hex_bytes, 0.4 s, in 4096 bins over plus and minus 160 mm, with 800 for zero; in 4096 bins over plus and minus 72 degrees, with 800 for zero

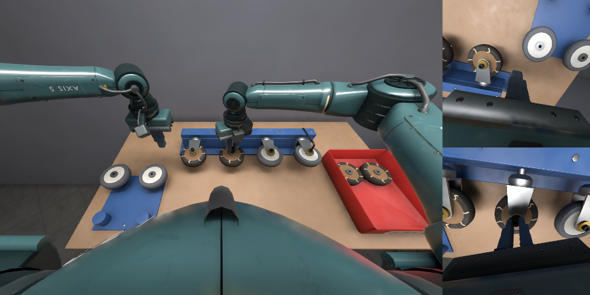R 41 421 353, 0 100 0, 94 0 33, 12. L -198 366 327, 1 100 1, -100 1 -1, 0. Base. Head 0 50. Camera 548, 0 77 64, 100 0 0

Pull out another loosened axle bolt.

7FA8047C3800800800FFF800800800800800800FF4800800800800800
